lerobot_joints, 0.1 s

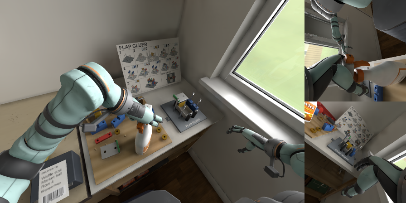R joints -67 47 47 141 74 -31 14, 235 -466 819, 17 -1 -98, 98 -8 18, 64, tips 13 1 105, 18 78 105, 4 77 105. L joints 72 13 -35 114 106 -109 -7, 383 -112 938, 34 -26 -91, 60 80 0, 63, tips 13 -2 104, 18 -77 105, 3 -77 105. Torso joints 152. Base. Head -22 36. Camera 201 -35 1259, 58 -30 -76, -36 -93 9
{"right_j1.pos": -67.1, "right_j2.pos": 46.7, "right_j3.pos": 46.9, "right_j4.pos": 140.9, "right_j5.pos": 74.2, "right_j6.pos": -30.7, "right_j7.pos": 14.1, "right_grip.pos": 80, "right_thumb_x.pos": 12.8, "right_thumb_y.pos": 0.8, "right_thumb_z.pos": 104.5, "right_index_x.pos": 17.7, "right_index_y.pos": 77.7, "right_index_z.pos": 105.2, "right_middle_x.pos": 3.6, "right_middle_y.pos": 77.5, "right_middle_z.pos": 105.3, "left_j1.pos": 72.0, "left_j2.pos": 13.1, "left_j3.pos": -35.3, "left_j4.pos": 114.0, "left_j5.pos": 105.9, "left_j6.pos": -109.1, "left_j7.pos": -7.1, "left_grip.pos": 78, "left_thumb_x.pos": 12.8, "left_thumb_y.pos": -1.8, "left_thumb_z.pos": 104.4, "left_index_x.pos": 18.1, "left_index_y.pos": -77.0, "left_index_z.pos": 105.2, "left_middle_x.pos": 3.2, "left_middle_y.pos": -77.3, "left_middle_z.pos": 105.5, "t1.pos": 152.2, "forward.pos": 0.0, "left.pos": 0.0, "turn_left.pos": 0.0, "pan.pos": -22.0, "tilt.pos": 35.9}

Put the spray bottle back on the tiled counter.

{"right_j1.pos": -67.1, "right_j2.pos": 46.6, "right_j3.pos": 46.9, "right_j4.pos": 140.9, "right_j5.pos": 74.2, "right_j6.pos": -30.7, "right_j7.pos": 14.1, "right_grip.pos": 79, "right_thumb_x.pos": 12.7, "right_thumb_y.pos": 0.5, "right_thumb_z.pos": 104.9, "right_index_x.pos": 18.2, "right_index_y.pos": 77.8, "right_index_z.pos": 105.2, "right_middle_x.pos": 3.3, "right_middle_y.pos": 76.9, "right_middle_z.pos": 105.8, "left_j1.pos": 72.0, "left_j2.pos": 13.2, "left_j3.pos": -35.3, "left_j4.pos": 114.0, "left_j5.pos": 105.9, "left_j6.pos": -109.1, "left_j7.pos": -7.1, "left_grip.pos": 65, "left_thumb_x.pos": 12.8, "left_thumb_y.pos": -7.6, "left_thumb_z.pos": 104.4, "left_index_x.pos": 18.1, "left_index_y.pos": -71.0, "left_index_z.pos": 105.2, "left_middle_x.pos": 3.2, "left_middle_y.pos": -71.6, "left_middle_z.pos": 105.5, "t1.pos": 152.2, "forward.pos": 0.2, "left.pos": -0.2, "turn_left.pos": 0.0, "pan.pos": -21.8, "tilt.pos": 36.0}
